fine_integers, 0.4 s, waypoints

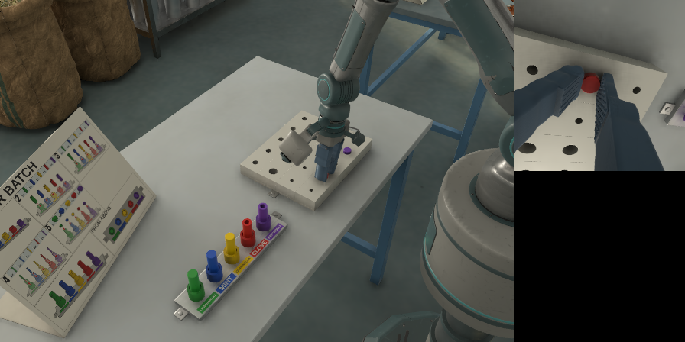R 455 -45 50, 4 16 -99, 25 95 16, 19. Base. Camera 220 849 929, 31 -66 -68, -92 -39 -4
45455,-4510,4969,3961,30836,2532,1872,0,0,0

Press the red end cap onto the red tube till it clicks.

45470,-4545,5597,3966,30835,2499,985,17,6,0
